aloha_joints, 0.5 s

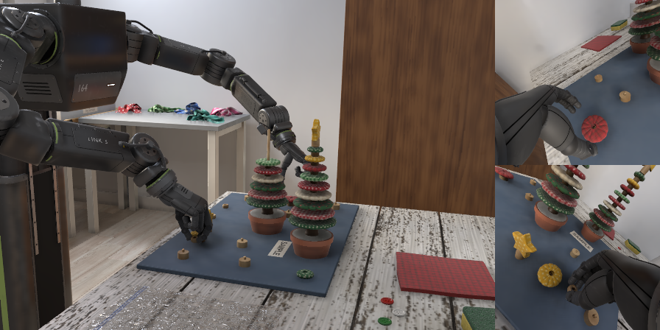R joints 48 58 -85 120 17 -52 75, 441 -162 37, 2 12 -99, 98 18 4, 9, tips 13 29 105, 20 49 106, 6 51 106, -8 34 53, -17 33 48. L joints 71 55 -100 90 71 -23 41, 564 216 61, -6 -33 -94, -98 18 0, 58, tips 13 -4 105, 20 -75 105, 6 -74 106, -8 -34 55, -18 -33 50. Torso joints 746. Base. Camera 843 -1085 409, -29 93 -22, 95 30 1
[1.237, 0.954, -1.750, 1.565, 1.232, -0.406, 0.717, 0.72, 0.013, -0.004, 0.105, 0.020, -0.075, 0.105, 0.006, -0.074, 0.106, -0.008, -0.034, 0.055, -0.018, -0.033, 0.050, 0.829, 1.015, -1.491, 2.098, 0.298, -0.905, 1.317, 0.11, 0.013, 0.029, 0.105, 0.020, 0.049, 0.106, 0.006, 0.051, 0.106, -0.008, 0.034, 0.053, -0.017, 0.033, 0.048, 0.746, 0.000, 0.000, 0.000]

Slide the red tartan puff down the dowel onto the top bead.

[1.236, 0.953, -1.750, 1.563, 1.232, -0.405, 0.716, 0.71, 0.013, -0.004, 0.105, 0.020, -0.075, 0.105, 0.006, -0.075, 0.105, -0.008, -0.034, 0.055, -0.017, -0.033, 0.050, 1.113, 0.958, -1.435, 2.182, 0.677, -1.058, 1.116, 0.00, 0.013, 0.035, 0.103, 0.019, 0.047, 0.104, 0.006, 0.045, 0.104, -0.008, 0.035, 0.051, -0.018, 0.034, 0.046, 0.746, 0.000, 0.000, 0.000]
